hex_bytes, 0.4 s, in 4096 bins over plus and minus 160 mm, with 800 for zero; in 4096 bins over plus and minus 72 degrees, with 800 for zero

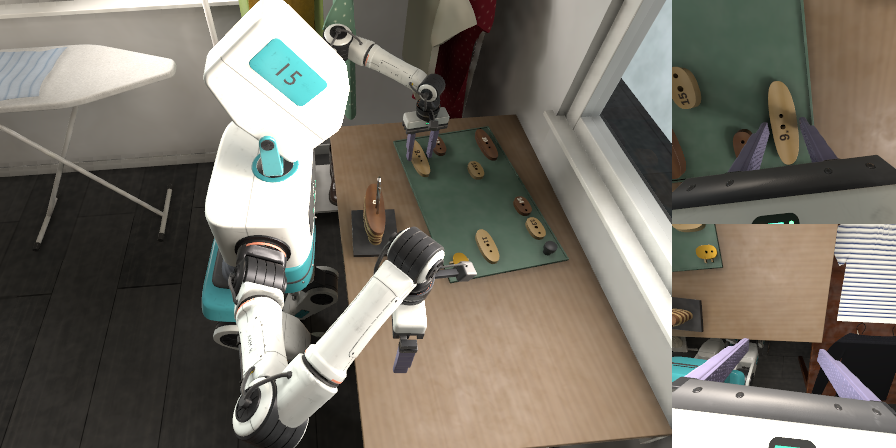R 100 774 327, 0 100 0, -2 0 -100, 128. L 253 1036 1042, 0 100 0, -98 0 -20, 57. Base. Camera 1866, -1 80 59, 100 2 0

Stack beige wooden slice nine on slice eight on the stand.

8008008008008008000007F78038798008008008D9800800800
